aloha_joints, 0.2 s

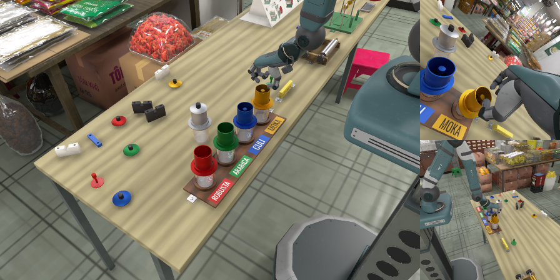R joints -1 32 143 -34 0, 457 21 149, 3 0 -100, 100 2 3, 17, tips 17 24 108, 17 68 108, 6 44 74. Torso joints 771. Base. Camera -3 754 775, 49 -50 -71, -75 -66 -5
[-0.015, 0.552, 2.503, -0.588, -0.005, 0.17, 0.017, 0.024, 0.108, 0.017, 0.068, 0.108, 0.006, 0.044, 0.074, 0.771, 0.000, 0.000, 0.000]

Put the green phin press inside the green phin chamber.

[0.013, 0.510, 2.499, -0.543, -0.002, 0.19, 0.017, 0.024, 0.107, 0.017, 0.069, 0.108, 0.006, 0.044, 0.073, 0.771, 0.000, 0.000, 0.000]
